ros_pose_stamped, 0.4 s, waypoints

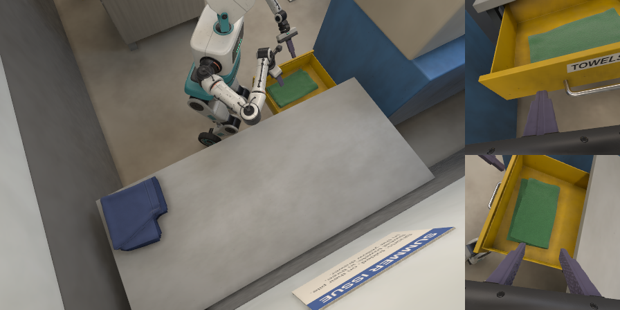R 386 -44 921, 33 21 -92, 77 -62 13, 68. L 443 314 725, 56 -44 -70, -72 -69 -14, 0. Base. Camera 420 -951 2154, -11 31 -94, 96 28 -2
right_pose: {position: {x: 0.3860, y: -0.0437, z: 0.9209}, orientation: {x: -0.879, y: -0.433, z: -0.198, w: 0.025}}
right_gripper: {position: 0.0681}
left_pose: {position: {x: 0.4433, y: 0.3140, z: 0.7253}, orientation: {x: 0.838, y: -0.386, z: 0.374, w: 0.091}}
left_gripper: {position: 0.0000}
base: {forward: 0.0000, left: 0.0000, turn_left: 0.000}

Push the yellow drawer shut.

right_pose: {position: {x: 0.3871, y: -0.0476, z: 0.9229}, orientation: {x: -0.878, y: -0.434, z: -0.199, w: 0.024}}
left_pose: {position: {x: 0.4469, y: 0.3088, z: 0.7133}, orientation: {x: 0.842, y: -0.372, z: 0.379, w: 0.093}}
base: {forward: -0.0001, left: 0.0000, turn_left: 0.000}
